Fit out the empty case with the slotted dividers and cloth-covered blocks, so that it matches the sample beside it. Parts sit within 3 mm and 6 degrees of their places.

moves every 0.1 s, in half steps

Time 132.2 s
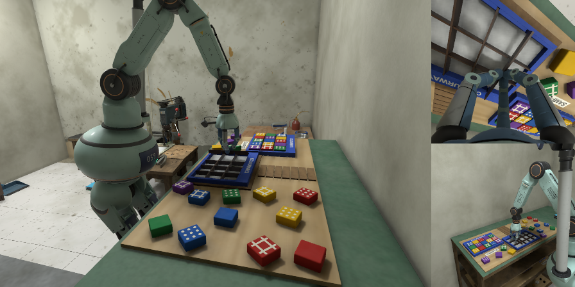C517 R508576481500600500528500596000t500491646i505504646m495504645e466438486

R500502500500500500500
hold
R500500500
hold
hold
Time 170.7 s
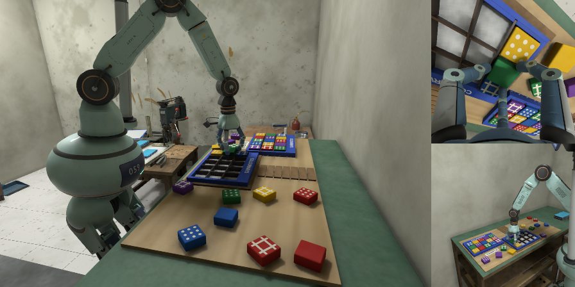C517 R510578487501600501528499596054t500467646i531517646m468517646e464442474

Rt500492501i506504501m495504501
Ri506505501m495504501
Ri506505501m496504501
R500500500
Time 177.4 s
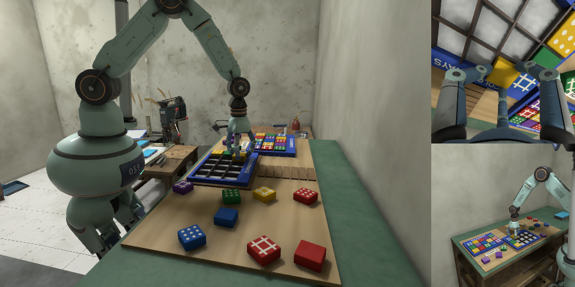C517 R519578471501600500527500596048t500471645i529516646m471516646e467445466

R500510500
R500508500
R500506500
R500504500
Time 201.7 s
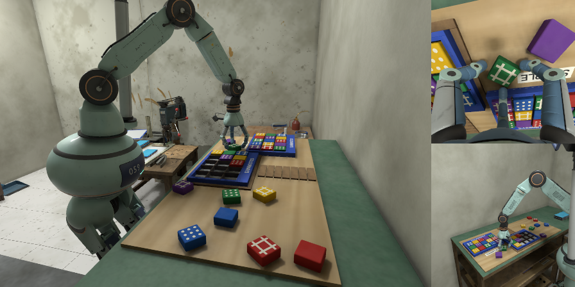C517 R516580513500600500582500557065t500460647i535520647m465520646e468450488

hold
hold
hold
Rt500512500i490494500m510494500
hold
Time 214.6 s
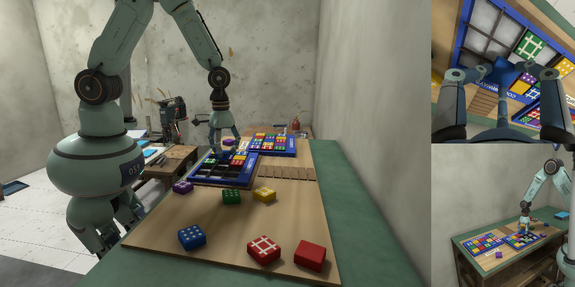C517 R502569456501600499529500596047t500470645i529515646m471515646e455434459

R500532542
R500534516500498500500
R500522502
R502508500
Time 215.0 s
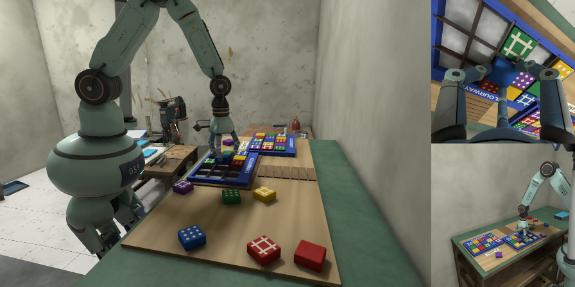C517 R503575462501600499528501596047t500470645i529515646m471515646e459437462

Ri479493493m520493493
hold
hold
hold
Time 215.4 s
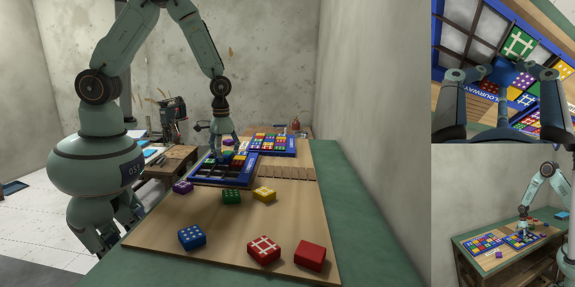C517 R503576462501600499528500596048t500470645i529516646m471515646e459437462

hold
R500502500
R500504498502502500500
R500506498
R500506498
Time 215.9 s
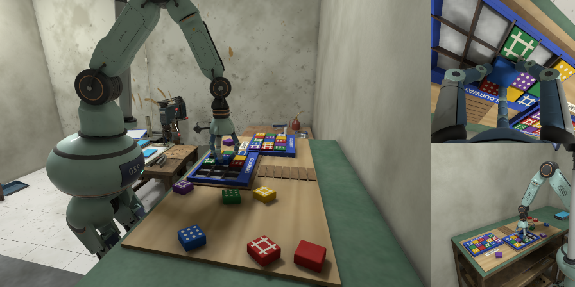C517 R503577462501600500528499596048t500470645i529516646m471515646e460438461

R500506500
R500506500
R500506500
R500502500
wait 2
Rt500505499i489496497m511496497
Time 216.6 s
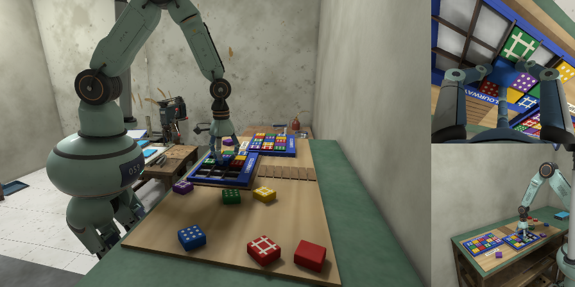C517 R503578462501600500529499596048t500470645i529516646m471515646e461439461

R500500500t500501500i499500500m501500500
Rt500498500i502501500m498501500
Rt500496500i503502500m497502500
Rt500493500i505503500m495503500
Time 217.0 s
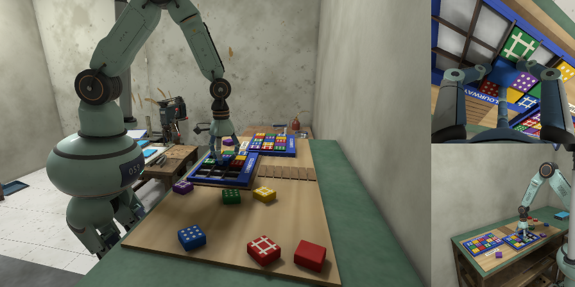C517 R503577462501600500529499596053t500468645i532517646m469516646e461439461

Rt500493501i505504500m495504500
Rt500494501i505504500m495505500
Ri503504500
R500498500
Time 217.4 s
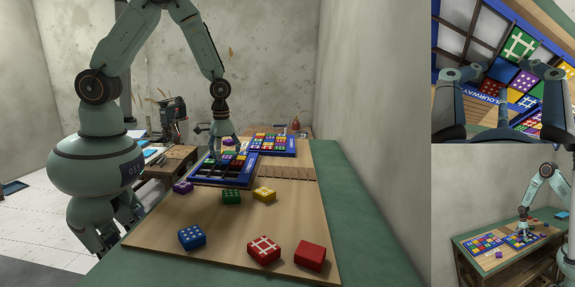C517 R503577462501600500529499596066t500460646i536521646m464521646e461439461

R500492500i501502501m498502501
R500484504500502500500i499499500m500500501
R502474510500504500500i498498500m502499500
R506472534500508500500m502498500
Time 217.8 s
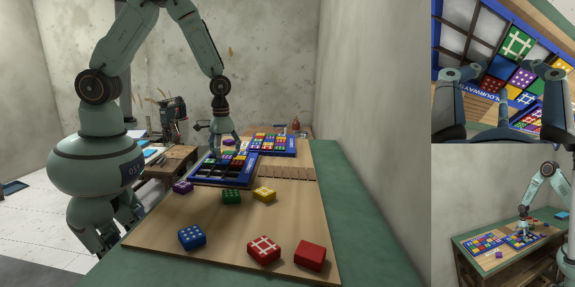C517 R503575462501600500530499596068t500460646i537522646m463522647e458437462

R510480568500514500500
R512492592500520500500
R514498604500522500500
R516500606500522500500
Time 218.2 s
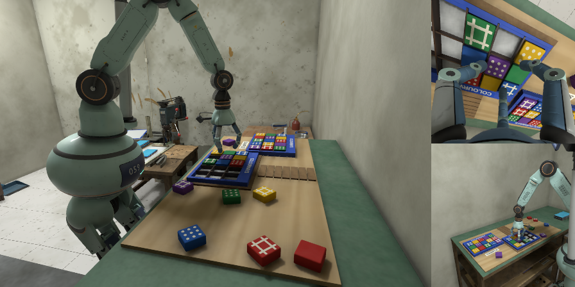C517 R505571481501600500542500591065t500460646i535520646m464520647e458436471

R516500608500524500500
R516502608500524500500
R516502608502524500500
R514502606502522500500
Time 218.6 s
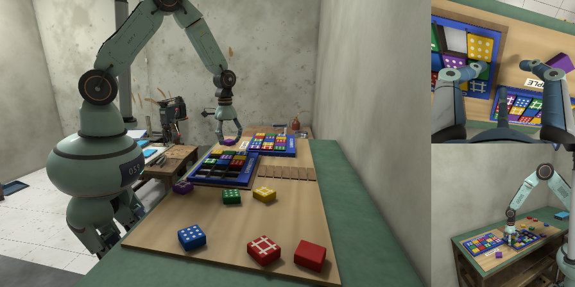C517 R508571505501600499558500581065t500460646i535520646m464520647e460440483

R516500606502522500500
R516502606502522500500
R514506602500522500500
R512514584500520500500
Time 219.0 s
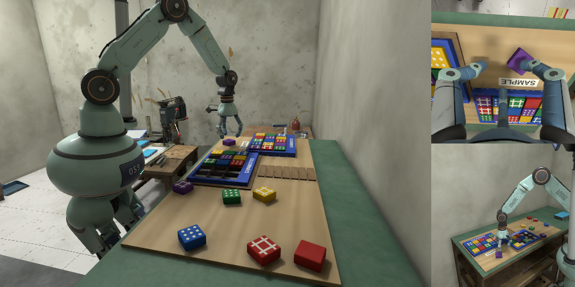C517 R511572528500600499571501570065t500460646i535520646m464520647e462446495

R508524550502512500500
R504522522502506500500
R502512508
hold
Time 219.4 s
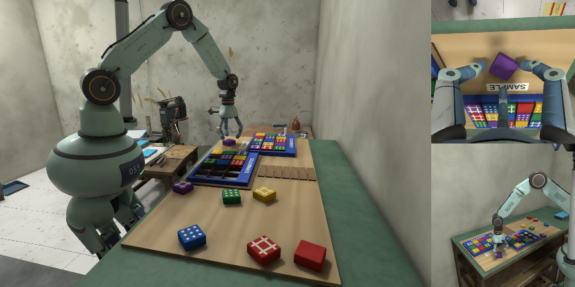C517 R512576535500600499575501566065t500460646i535520646m464520647e464451500

R500502498
hold
hold
hold
hold
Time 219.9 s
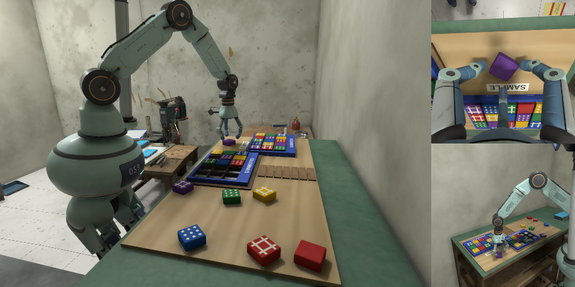C517 R512576535500600500575500566065t500460646i535520646m464520647e464451499

R498506500
R498514500
R500520500
R500522500
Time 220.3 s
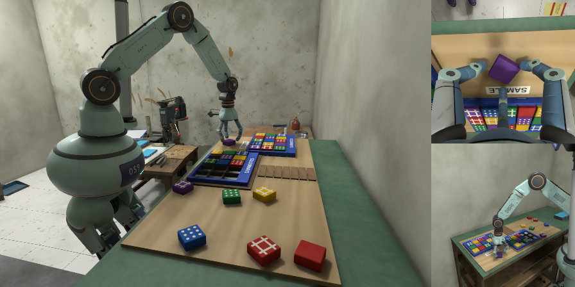C517 R512579535500600499575500566065t500460646i535520646m464520647e465452500

R500518500
R500512500
R500506500
hold
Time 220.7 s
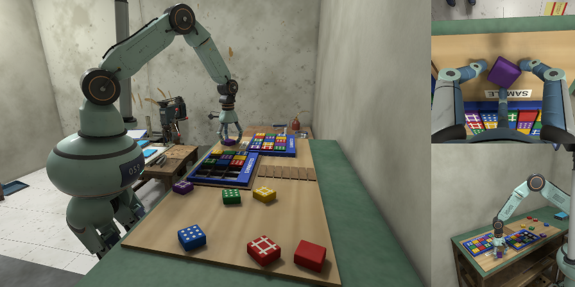C517 R512582535500600499575500566065t500460646i535520646m464520647e466454501

hold
Rt500505500i495497500m505497500
Rt500511500i490494500m511494500
Rt500511500i490494500
Rt500501500i497498500m503498499
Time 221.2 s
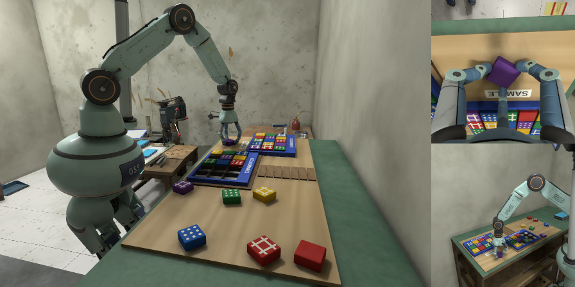C517 R512582535500600500575500566050t500469647i530516647m470517648e466454501

Rt500503498i491496497m509495496
Rt500510496i483491493m517491493
Rt500513495i480490491m520490491
Rm520491492
Ri481491493
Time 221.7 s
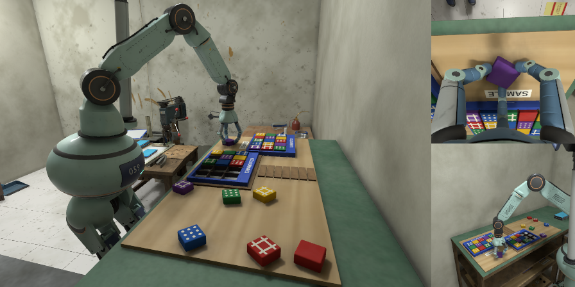C517 R512582535500600500575500566048t500470645i529515646m471515646e466454501

hold
Ri481492493
R500492500
R500482500
R500460498
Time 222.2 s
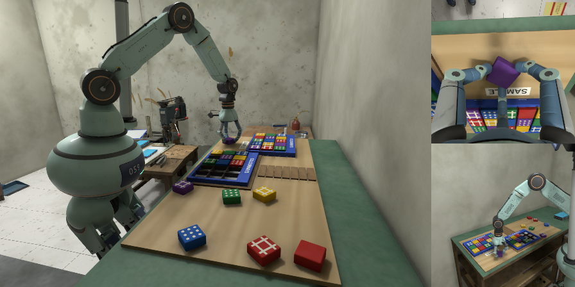C517 R512580535500600500575500566048t500470645i529515646m471515646e466453500

R500442490500496500500
R500446464500492500500
R498462434500488500500
R498480410500484500500
